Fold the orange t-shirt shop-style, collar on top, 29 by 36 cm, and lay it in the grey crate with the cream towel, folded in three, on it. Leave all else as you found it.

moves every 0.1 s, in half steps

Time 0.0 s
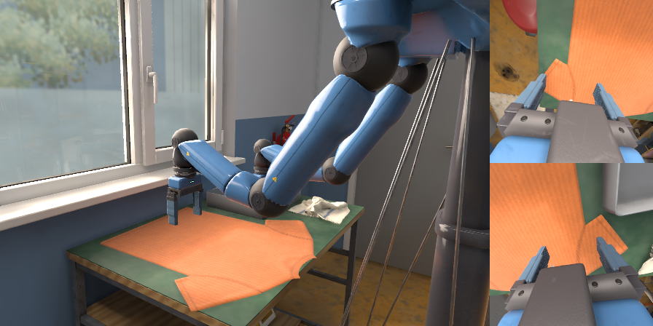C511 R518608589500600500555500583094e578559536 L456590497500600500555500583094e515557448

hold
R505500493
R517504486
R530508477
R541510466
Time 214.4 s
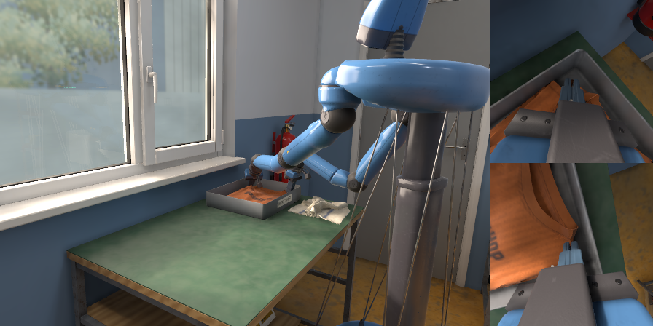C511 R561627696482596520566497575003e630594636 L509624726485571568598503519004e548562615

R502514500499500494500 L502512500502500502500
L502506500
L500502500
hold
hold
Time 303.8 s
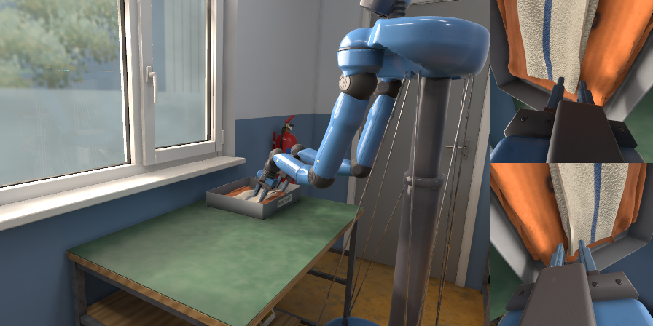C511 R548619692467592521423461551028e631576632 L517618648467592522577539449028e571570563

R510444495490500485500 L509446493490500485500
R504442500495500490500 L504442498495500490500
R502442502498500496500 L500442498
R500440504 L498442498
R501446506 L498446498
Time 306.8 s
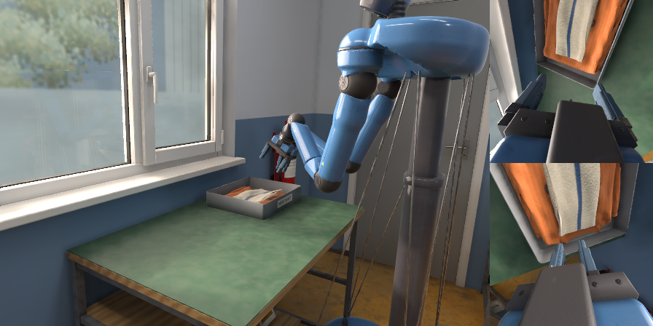C511 R549594693473595517421468552028e622572639 L529575635457586528572551452093e577573558

R514470495504500504540
R519460492505500508540
R529452489507500511540
R539448484509500513533
R540452482510500515500
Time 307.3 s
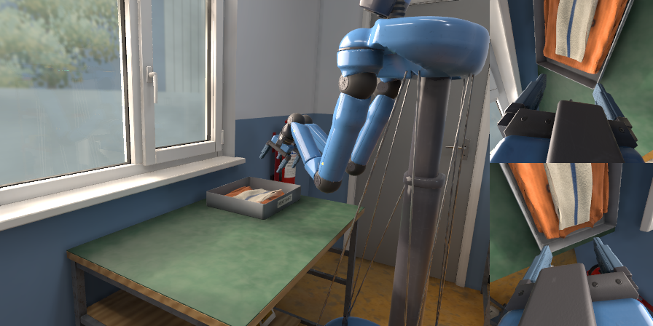C511 R555582690465591523424459550090e627574636 L529575635458586528572551452093e577573558

R540462482510500515500
R533472485507500511500
R523482488505500508500
R513490493
hold
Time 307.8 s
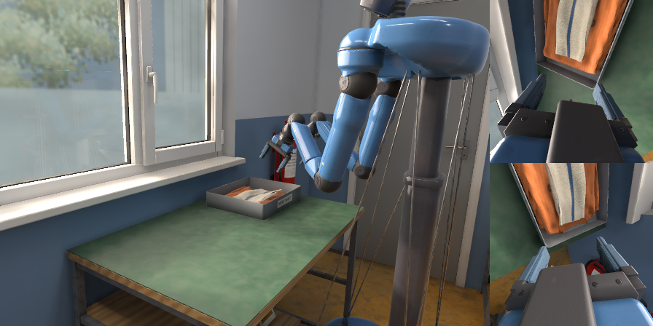C511 R563575686457586528428449547094e635577630 L529575635457586528572551452093e577573558

R500500500500500500500
hold
hold
hold
hold
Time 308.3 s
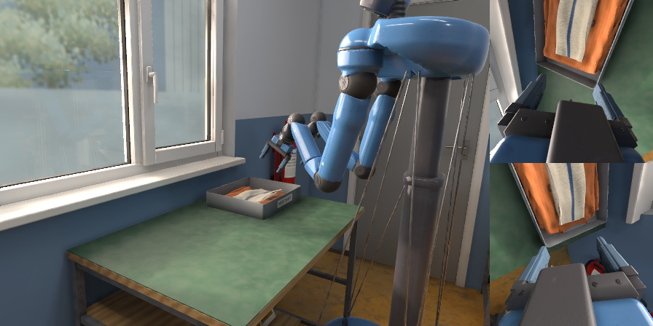C511 R563575686457586528429448547094e635577630 L529575635457586528572551452093e577573558

hold
hold
hold
hold
hold
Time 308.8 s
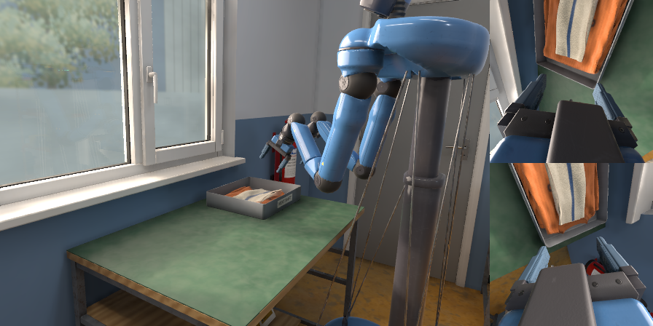C511 R563575686457586528428449547094e635577630 L529575635457586528572551452093e577573558

done
